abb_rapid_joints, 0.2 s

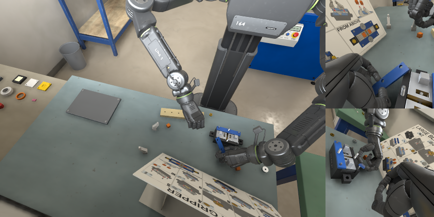R joints 94 50 -126 106 39 -11 52, 526 -133 80, 13 18 -97, 69 69 22, 0, tips 14 34 90, 16 43 91, 6 36 58, -9 35 51, -18 34 47. L joints 66 15 -89 48 123 -47 -25, 572 -12 18, -42 -35 -83, -69 72 5, 6, tips 15 -25 90, 15 -52 91, 5 -37 55, -8 -34 50, -18 -33 45. Torso joints 786. Base. Camera 855 -162 677, -52 -17 -84, -30 95 -1
T_ROB_R: MoveAbsJ [93.6,49.8,-126.1,105.6,38.6,-10.9,52.3], vmax, fine, tool0;
T_ROB_R: g_MoveTo 0.0;
T_ROB_R: Set_thumb [14.4,33.7,90.2];
T_ROB_R: Set_index [16.4,42.8,91.4];
T_ROB_R: Set_middle [5.5,36.3,57.8];
T_ROB_R: Set_ring [-8.5,34.9,51.2];
T_ROB_R: Set_little [-18.4,34.0,46.6];
T_ROB_L: MoveAbsJ [65.6,15.3,-89.3,48.4,123.3,-46.7,-25.4], vmax, fine, tool0;
T_ROB_L: g_MoveTo 6.5;
T_ROB_L: Set_thumb [14.9,-25.3,89.8];
T_ROB_L: Set_index [15.2,-52.1,91.2];
T_ROB_L: Set_middle [5.4,-36.7,55.5];
T_ROB_L: Set_ring [-7.9,-33.6,50.4];
T_ROB_L: Set_little [-17.6,-32.9,45.4];
Set_torso [785.9];
Set_base [0.0,0.0,0.0];

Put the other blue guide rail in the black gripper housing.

T_ROB_R: Set_thumb [14.2,35.0,88.9];
T_ROB_R: Set_index [16.8,40.7,90.2];
T_ROB_R: Set_ring [-8.5,34.9,51.0];
T_ROB_R: Set_little [-18.1,34.1,46.6];
T_ROB_L: MoveAbsJ [66.4,16.2,-89.6,50.4,122.8,-46.5,-23.8], vmax, fine, tool0;
T_ROB_L: g_MoveTo 0.0;
T_ROB_L: Set_thumb [15.4,-30.6,87.9];
T_ROB_L: Set_index [16.0,-46.9,88.8];
T_ROB_L: Set_middle [5.4,-36.6,53.8];
T_ROB_L: Set_ring [-8.0,-33.7,49.6];
T_ROB_L: Set_little [-17.3,-32.9,44.1];
Set_base [0.1,0.0,0.0];
